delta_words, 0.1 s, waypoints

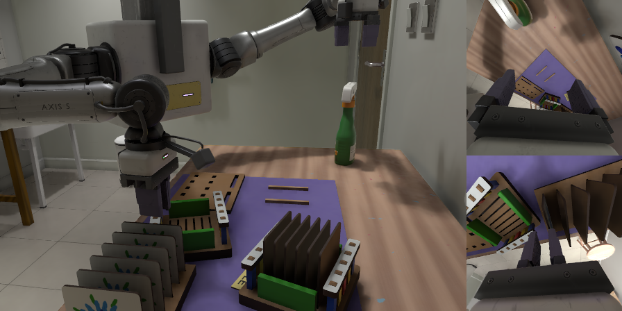R -137 268 548, 0 100 0, -28 0 -96, 18. L 312 34 990, 0 100 0, 39 0 -92, 94. Base. Camera 413, -1 32 95, 100 3 0

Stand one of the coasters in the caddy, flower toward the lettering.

R left 7 down 7 near 9 ccw 6 L right 1 ccw 1 B500500500
